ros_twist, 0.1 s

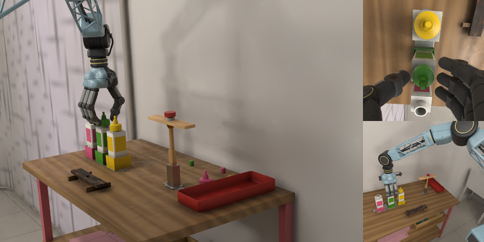R 690 510 165, 0 -1 -100, -99 -15 0, 47, tips 0 -36 176, 30 34 178, 0 34 178, -30 34 178. Camera 165 -1229 516, 42 88 -21, 90 -44 -5

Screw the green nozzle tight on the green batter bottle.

twist: {linear: {x: 0.003, y: 0.002, z: 0.000}, angular: {x: -0.01, y: -0.01, z: 1.69}}
gripper: {position: 0.047}
thumb: {thumb_x: 0.000, thumb_y: 0.000, thumb_z: 0.000}
index: {index_x: 0.000, index_y: 0.000, index_z: 0.000}
middle: {middle_x: 0.000, middle_y: 0.000, middle_z: 0.000}
ring: {ring_x: 0.000, ring_y: 0.000, ring_z: 0.000}
